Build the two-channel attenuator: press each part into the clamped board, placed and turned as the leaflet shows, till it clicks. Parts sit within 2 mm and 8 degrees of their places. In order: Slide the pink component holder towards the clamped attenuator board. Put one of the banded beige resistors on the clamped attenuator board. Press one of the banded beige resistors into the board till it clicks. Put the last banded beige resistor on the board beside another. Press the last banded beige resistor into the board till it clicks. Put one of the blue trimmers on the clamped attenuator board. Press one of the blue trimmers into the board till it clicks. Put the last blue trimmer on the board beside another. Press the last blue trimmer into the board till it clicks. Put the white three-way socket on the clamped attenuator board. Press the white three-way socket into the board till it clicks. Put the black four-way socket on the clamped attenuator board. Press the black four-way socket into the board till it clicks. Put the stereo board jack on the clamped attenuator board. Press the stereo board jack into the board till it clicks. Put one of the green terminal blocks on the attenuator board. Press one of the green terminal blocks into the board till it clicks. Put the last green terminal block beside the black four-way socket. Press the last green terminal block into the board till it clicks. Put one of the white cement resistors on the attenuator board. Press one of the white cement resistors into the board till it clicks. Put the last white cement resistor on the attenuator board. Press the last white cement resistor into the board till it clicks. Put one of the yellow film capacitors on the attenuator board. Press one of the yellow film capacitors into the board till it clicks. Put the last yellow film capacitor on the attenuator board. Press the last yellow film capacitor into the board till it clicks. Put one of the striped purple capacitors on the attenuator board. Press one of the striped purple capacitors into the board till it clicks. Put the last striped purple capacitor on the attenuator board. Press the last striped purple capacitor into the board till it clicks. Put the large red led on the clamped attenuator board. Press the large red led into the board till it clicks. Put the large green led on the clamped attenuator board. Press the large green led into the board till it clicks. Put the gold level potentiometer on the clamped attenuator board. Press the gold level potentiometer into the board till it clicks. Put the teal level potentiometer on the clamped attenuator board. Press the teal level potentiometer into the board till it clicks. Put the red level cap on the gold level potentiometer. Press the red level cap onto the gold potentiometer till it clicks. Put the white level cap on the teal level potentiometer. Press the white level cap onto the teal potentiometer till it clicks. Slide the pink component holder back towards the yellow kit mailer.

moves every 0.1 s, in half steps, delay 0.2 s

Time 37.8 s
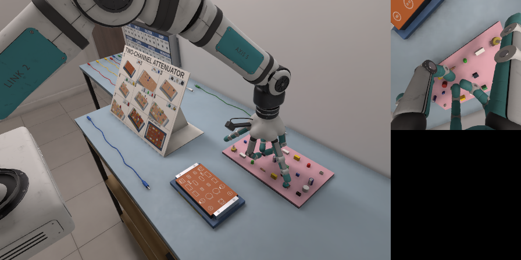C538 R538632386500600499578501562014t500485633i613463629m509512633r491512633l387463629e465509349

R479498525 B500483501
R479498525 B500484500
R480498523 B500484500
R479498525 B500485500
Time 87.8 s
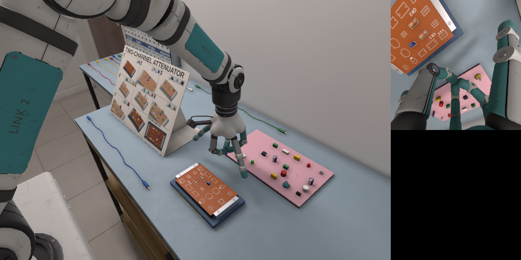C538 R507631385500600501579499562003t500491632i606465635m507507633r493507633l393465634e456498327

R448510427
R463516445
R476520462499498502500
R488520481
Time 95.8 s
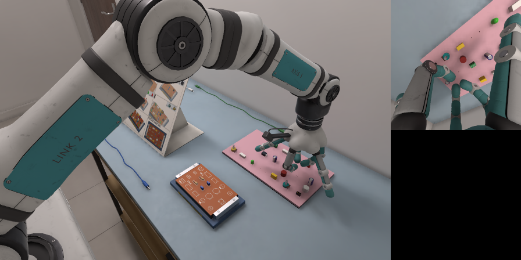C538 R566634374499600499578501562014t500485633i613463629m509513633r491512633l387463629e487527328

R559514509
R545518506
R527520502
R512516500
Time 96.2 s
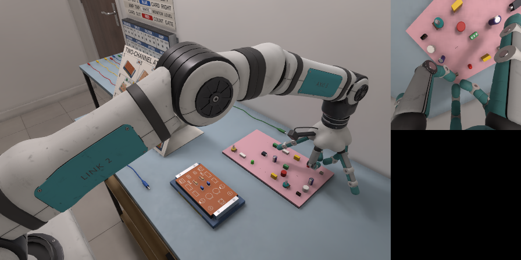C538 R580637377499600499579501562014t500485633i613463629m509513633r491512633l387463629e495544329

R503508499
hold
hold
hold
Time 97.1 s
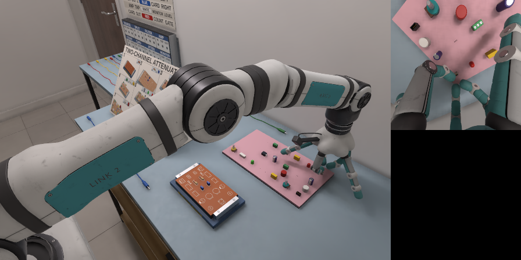C538 R582642377500600500578500563014t500485633i613463629m509513633r491512633l387463629e496550330

R499508497
R499502497
hold
R498498499t500502500m499498500r501499500
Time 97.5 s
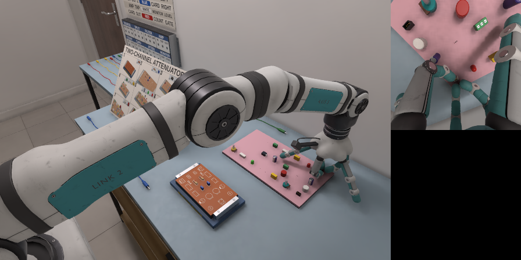C538 R582645377500600499578500563014t500485633i613463629m509513633r491512633l387463629e497552330

Rt500505500m497496500r503496500
hold
Rt500505500m496496500r503496500
Rt500505500m496495499r503496499
Rt500505500m496495500r504495500
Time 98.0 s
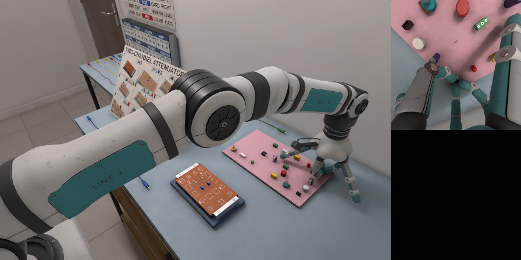C538 R582646377500600500578500563007t500490633i613463629m507509633r493509633l387463629e497552330

Rt500501500m499499499r502498500
Rt500501498i499500501m498498497r502499498l502501502
Rt500502497i498501502l503501503
Ri497501502l504501504
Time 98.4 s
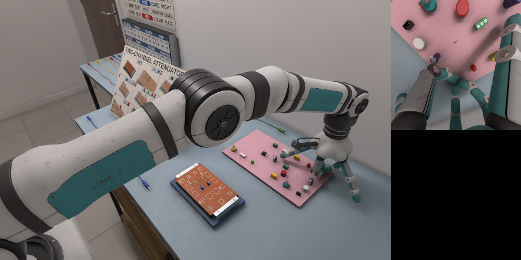C538 R582645377500600500578500563003t500491634i613463629m507507635r493507635l387463629e497552330

Rt500502498i498501502l504501504
R499496497i498501501l504501503
R497484498i497501503l501501501
R497468498i497501502
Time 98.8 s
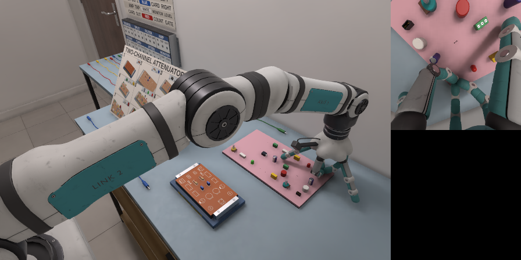C538 R582645377500600500578500563003t500491633i610464632m507508634r493507633l391464633e497552330

R489458498i498501502l501500500
R478458498i500500499l501500501
R468462500l502500501
R459468499
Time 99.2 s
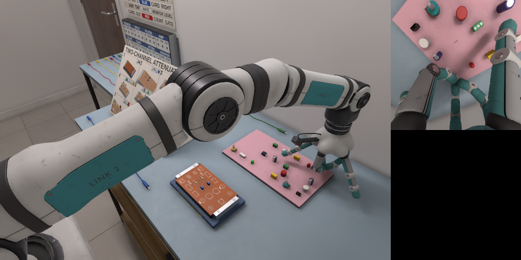C538 R580639377500600500578500563003t500491633i605466636m507508634r493507633l393465634e494544330

R444474500l501500500
R434480501
R423486501
R414492500
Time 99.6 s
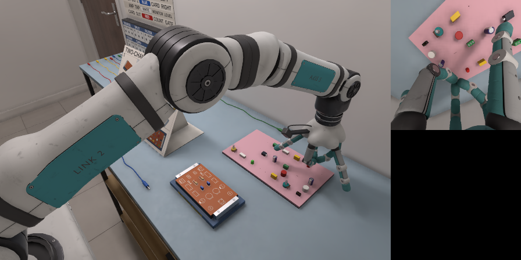C538 R570633377500600500578500563003t500491633i605466636m507508634r493507633l394465635e488529329

R397494502
R383496501
R373498502
R369498502501502503500
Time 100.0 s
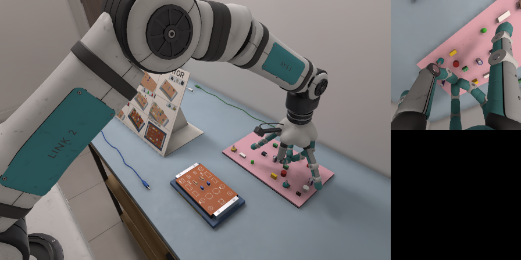C538 R549631378501600500578500563003t500491633i605466636m507508634r493507633l394465634e476513328

R366498502
R366498502
R370498500
R379500501
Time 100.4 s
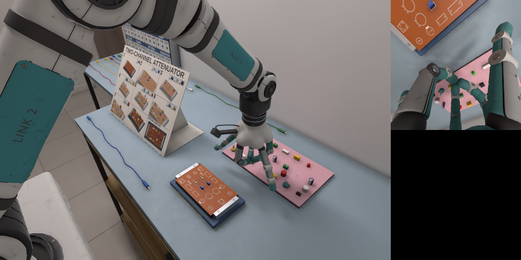C538 R520632379500600500579500562003t500491633i605466636m507508634r493507633l394465634e461501327

R395506501
R414510500
R437516500
R459520499
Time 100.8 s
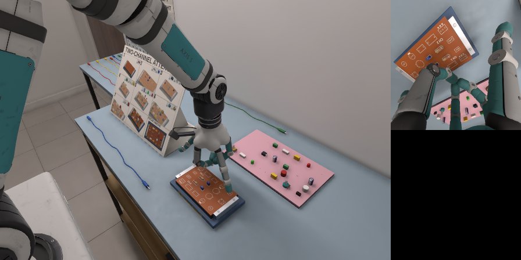C538 R495633379500600500579500562003t500491633i605466636m507508634r493507633l394465634e450495326

R479520497
R492516498
R497510498
R499502497
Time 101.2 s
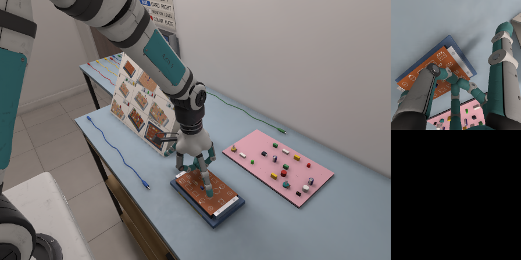C538 R487637380500600500579500562003t500491633i605466636m507508634r493507633l394465634e449496328

hold
hold
R501500498500502500500
hold
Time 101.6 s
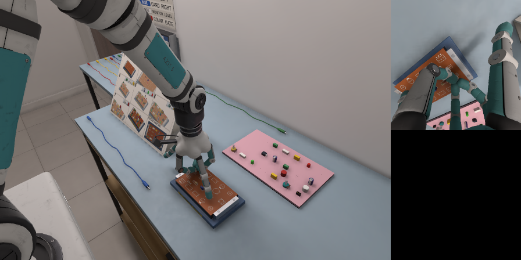C538 R487638380499600500579500562003t500491633i605466636m507508634r493507633l394465634e450496328

R501502498
R499502497501500498500
R499504497
R499504497
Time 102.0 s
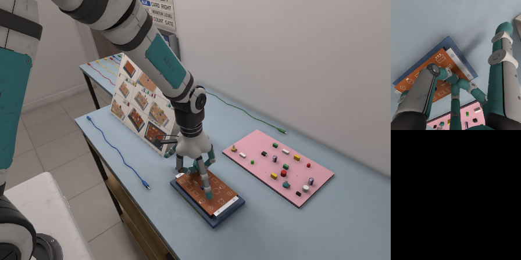C538 R487639380500600500579500561003t500491633i605466636m507508634r493507633l394465634e450496328

hold
hold
Rt500501499i504499497m498499499r501500499
Ri501500499m499500500
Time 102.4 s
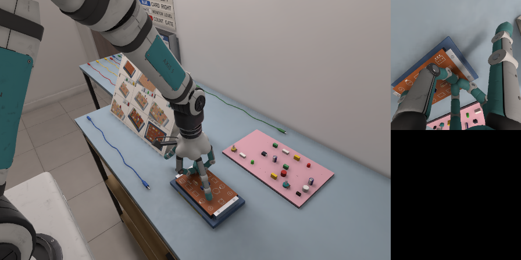C538 R487639380500600500579500561003t500491633i605466636m507507633r493507633l394465634e450496329

Rt500499500i500500501m500501500r500501500
Rm501501500
Rt500499500r499501500
Rt500498500m501501500r499501500
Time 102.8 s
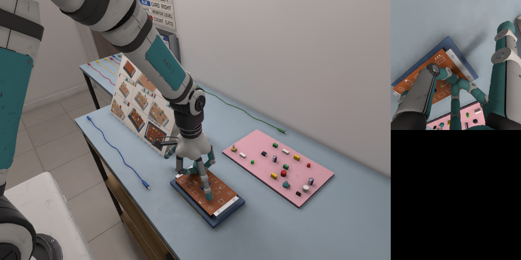C538 R487639380500600500579500561004t500491633i606466636m507508634r493508633l394465634e450496329

Rt500496500m502503500r498503500
Rt500496500i503499498l498500499
Ri506498495m501502500l496499497
Rr500501500l495499496
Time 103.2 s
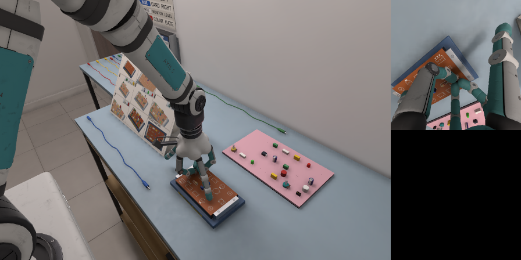C538 R487639380500600500579500561009t500488633i604467637m509510633r492509633l394465634e450496329

Ri506498495m499501500
R499494497i504498496m499501499l497499497
R498492496i503499497
R498490496i503499497m500500499
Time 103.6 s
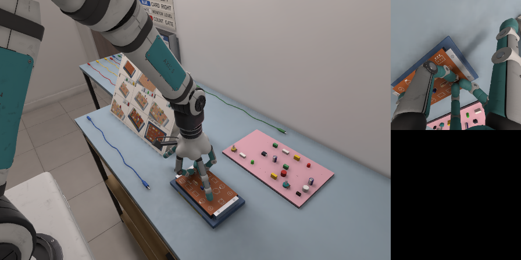C538 R487639380500600500579500561012t500486633i610465632m509511633r491511633l389464631e450496329

R498490496
Ri504499496l499500500
hold
Rt500502499i502499498m499499500r502498499
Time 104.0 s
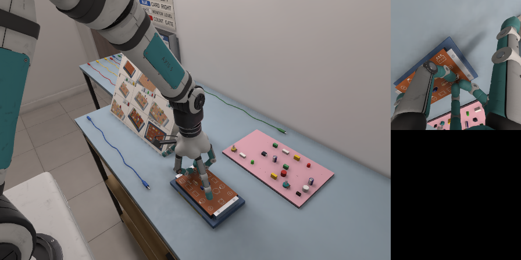C538 R487638379500600500579500561012t500486633i610464632m508511632r491511633l388464629e449495328

Rt500505499i502499498m497496500r504496499
Rt500505500
Rt500505500m497496500r503496500
Rt500505501m496496500r504496501
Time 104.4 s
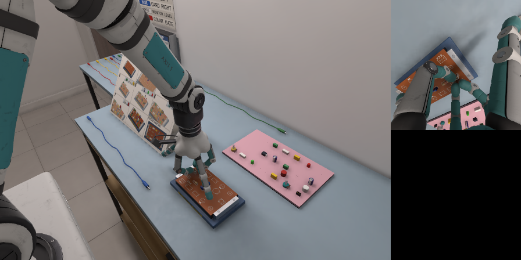C538 R487638379500600500579500561007t500489632i611464631m507510633r493509633l387463629e449495328

Rt500505500m496495501r504495502
Rt500501500m498499499r502499499
Rt500502498i500500499m497498497r504498497l502500501
Rt500503498i499500501m496498497r504497497l502501502
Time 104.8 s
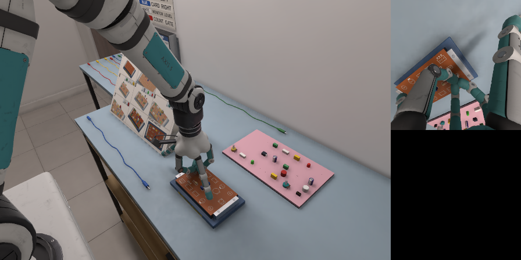C538 R487638379500600500579500561000t500493634i611464631m507506635r494505636l387463629e449495328

R501504498m496497497r504497498l502501502
R501508498l504501503
R499512497i500500499l503501503
R498516496i499500500
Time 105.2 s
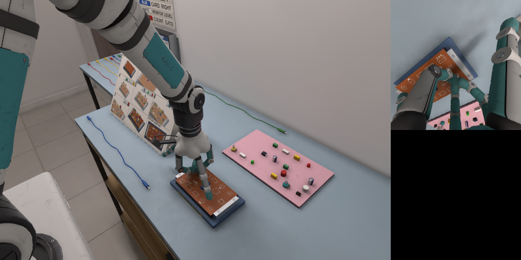C538 R487638380500600500579500561000t500494633i609464632m506506634r494505635l389464631e450496328

R498520496l502501502
R498522496i498501502l500500499
Rm496499499l499500499
Rl500500499
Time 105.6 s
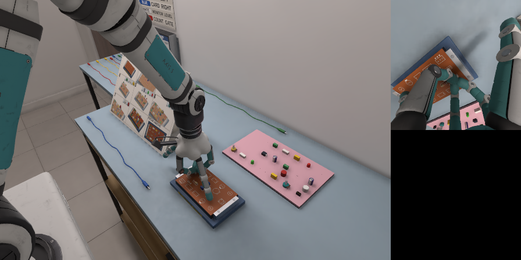C538 R487639380501600501579499561000t500493633i608464632m506505633r494504633l392465634e450496329

R496512495l501500501
R496502495
R498492496
R499484495
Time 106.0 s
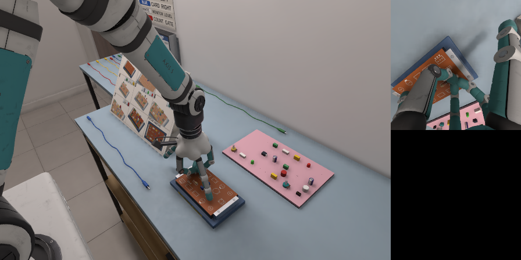C538 R487639380501600501579499561000t500494633i607465634m506505633r494504633l392465634e450496329

R500478496t500499499i501500499m498500498r502501498l499500499
R499476497t500494499i504499496m501504498r499505498l496499497
R499480497t500491499i506498495m503507498r496508499l494498495
R499486497t500492500r497507499
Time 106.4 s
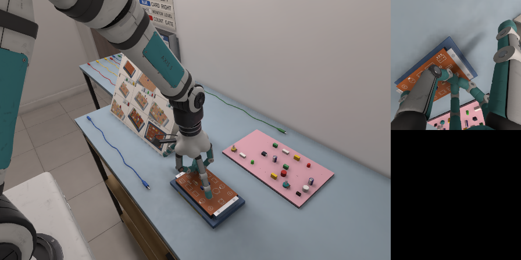C538 R487636380500600500579500561000t500493633i607465634m507506634r494505635l393465634e448494326

Rt500495500i503499497r498505499
hold
hold
Ri503499497
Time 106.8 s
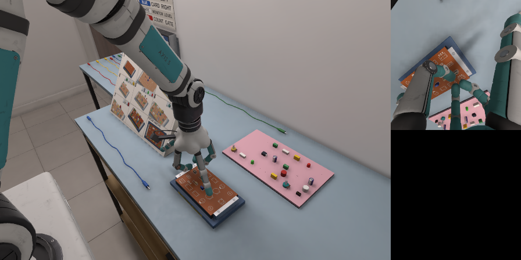C538 R487634379500600500579500561015t500484633i612464630m509512632r491512633l388464630e448494325

R502498497500502500500i504499496
R515498495500506500500i504499496
R531496490500510500500i504499496
R550496486500520500500
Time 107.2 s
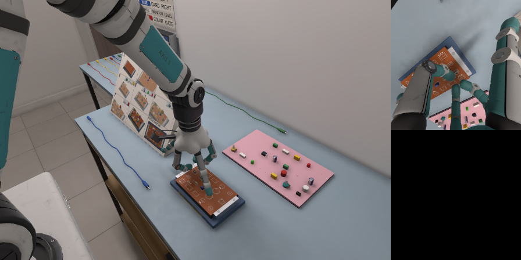C538 R487634379500600500580500560016t500484633i610464632m509513633r491513632l387464630e448494325

R568498482500532500500t500498500m501502500r499501500
R584498480500544500500t500497500m502503500r498503500
R590498477500554500500t500497500
R588498477500560500500
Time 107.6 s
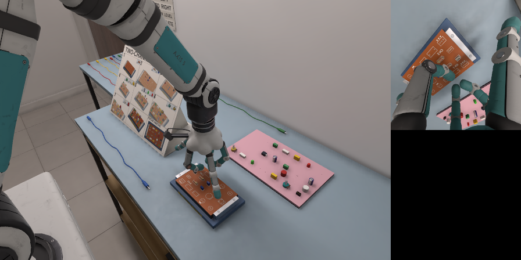C538 R500633377500600500590500544017t500483633i611464631m510513633r490513632l387463629e455496325

R584498480501560498500
R582498479499560497500
R579500479498560499500
R579500479500558500500
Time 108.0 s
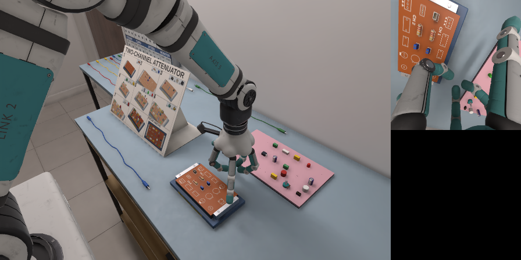C538 R520633372500600500600500500023t500481633i611464631m511516633r489516632l387463629e464501324

R582498479501558498500
R587498479501560498500
R589500478501558498500
R589502478498552499500
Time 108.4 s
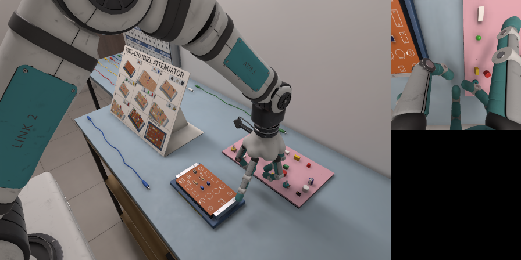C538 R538633368499600500589500455023t500481633i611464631m511516633r489516633l387463629e474508323

R587504479498546499500
R576510482501532498500
R558514485501518498500
R537516489
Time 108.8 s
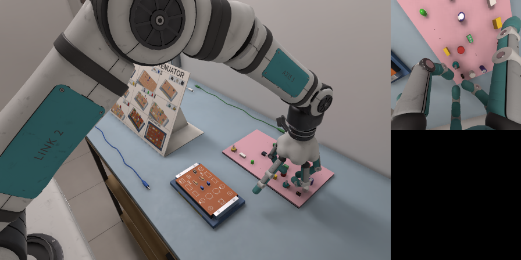C538 R558634364499600500566500425023t500481633i611464631m511516633r489516633l387463629e484518322

R517516494
R505508496501500498500
R499502497
R498498499
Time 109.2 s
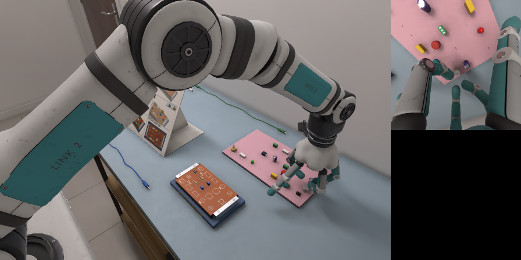C538 R565638362499600500562500422023t500481633i611464631m511516633r489516633l387463629e487522322

hold
hold
hold
R500508500
R499518502
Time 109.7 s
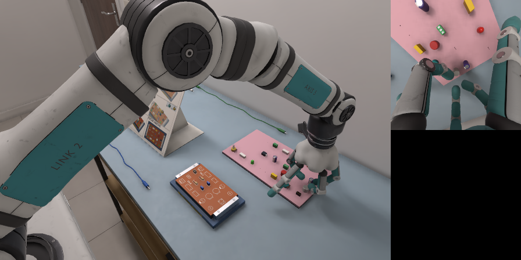C538 R565638362500600500562500422023t500481633i611464631m511516633r489516633l387463629e487522322

R499522502
R500518500
R499514497
R499508497
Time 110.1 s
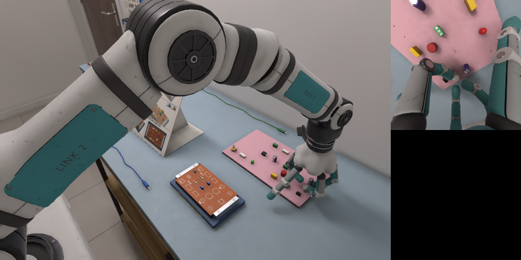C538 R565643363500600500562500422023t500481633i611464631m511516633r489516633l387463629e489525323

R499502497
hold
R498498499t500502500i502499498m499499500r501499500
Rt500505500m497496500r503496500
Rt500505500
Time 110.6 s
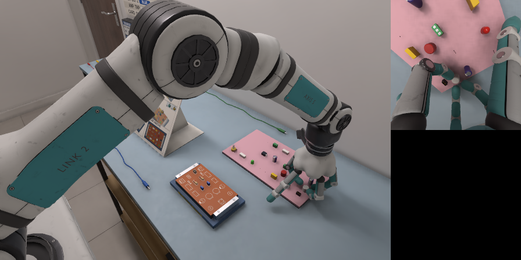C538 R565644362500600500562500422023t500481633i611464631m511515633r489516633l387463629e489525323

Rt500505500m497496500r503496500
Rt500505500m497496500r503496500
Rt500505500m497496500r503496500
Rt500501499m500499499r500499499
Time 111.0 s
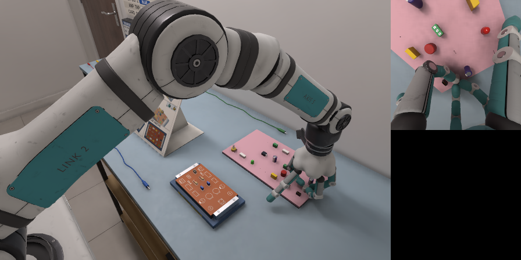C538 R565644362500600500562500422012t500487633i611464631m508511633r492512633l387463629e489525323

Rt500501498i501500499m499499498r501499498l501500501
Ri499500500l502501502
Ri499500501l503501502
hold
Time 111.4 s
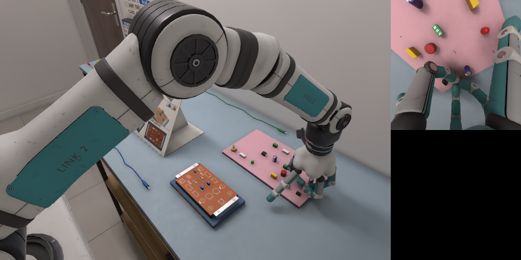C538 R565644362500600500562500422011t500487633i610464632m508511633r492511633l388464630e489525323

hold
R498486499i501500499l503501502
R500472500
R500460507
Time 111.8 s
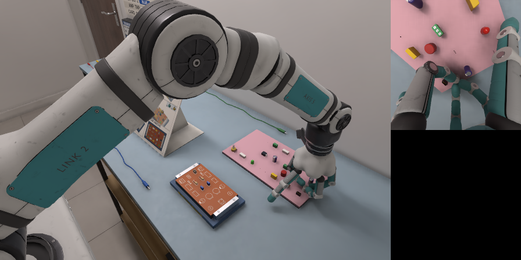C538 R565643362500600500562500422011t500487633i609464633m508511633r492511633l391465632e489525323

R499460518i499500501
R501472531
R501488538
R502508536i500500499
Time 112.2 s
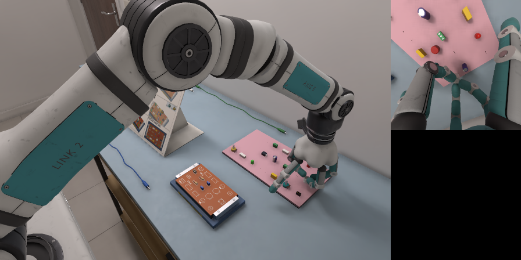C538 R565636366500600500562500421011t500487633i609465633m508511633r492511633l393465634e487523324

R502522529
R500532519
R499534509
R499524502
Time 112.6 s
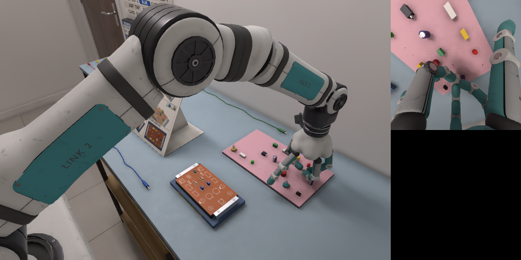C538 R566640373500600500562500422011t500487633i606466636m508511633r492511633l393465634e488529328

R499512497
R499504497
hold
hold
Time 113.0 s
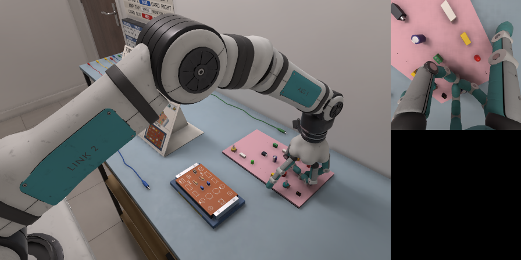C538 R566644374500600500562500422011t500487632i605466636m508511632r492511632l393465634e489531329

Ri502499498
Rt500500501i501500500m500499500r500499500
Rt500499500m500501500r500501500
Rm501501500r499501500
Rt500498500m501502500r499502500
Rt500498500r498502500
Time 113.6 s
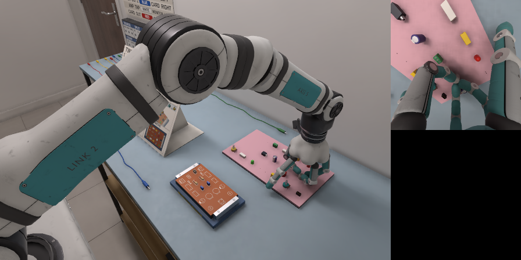C538 R566644374500600500562500422011t500487632i605466636m508511632r492512632l393465634e489531329

Rt500494500m503504500r497504500
Rt500495500i504499497l497499498
Ri505498495l496498497
Ri506498495l495498496
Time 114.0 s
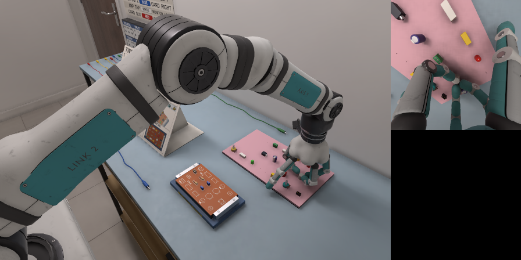C538 R566644374500600500562500422020t500482632i606466635m510514632r489515632l393465634e489531329

hold
hold
R500482500i503499497l499500499
R499466497l499500499
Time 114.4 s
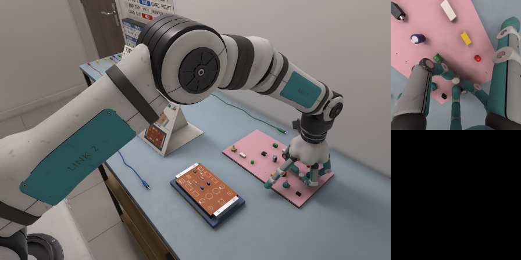C538 R566644374500600500562500422023t500481632i611464631m511515632r489516632l388463630e489531329

R495460488
R490466478500494500500t500502500m499499500r501499500
R490476478500472500500t500504500m498497500r503496500
R491488481499450502500t500501499i501500499m499499499r501499499l501500501
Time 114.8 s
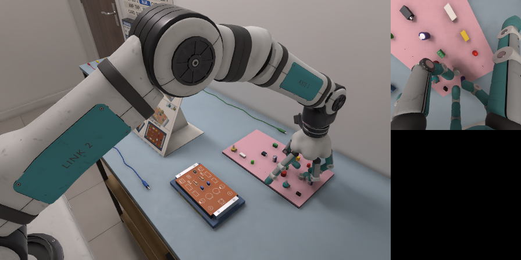C538 R565637372500600500563500423022t500481633i611464631m511515632r489516632l388463629e487525327

R491494483499442502500t500501500i502499498m500499500r500499500l499500500
R493496484500440500500
R494496487500440500500t500501500i501499499m500499500r501499500l502501502
R494498487500440500500t500501500i502499498m499500500r501499500l501500500
